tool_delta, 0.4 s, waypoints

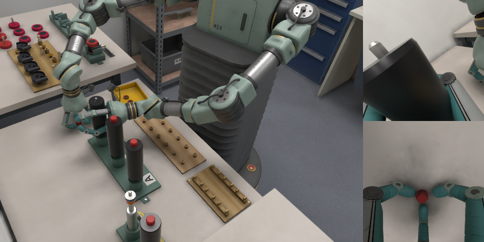R -334 867 861, 0 100 0, 50 0 -87, 34, tips 0 -25 133, 22 13 133, -22 12 133. L -277 725 735, -94 0 -34, -34 1 94, 27, tips 0 -13 123, 21 -18 149, -21 -10 147. Base. Camera 871, 5 69 72, 100 -7 0

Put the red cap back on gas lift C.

R500500500500500500488t500507500i495496500m505497500 L498500500500501500501t500502500i502499500m499498500 B500500500
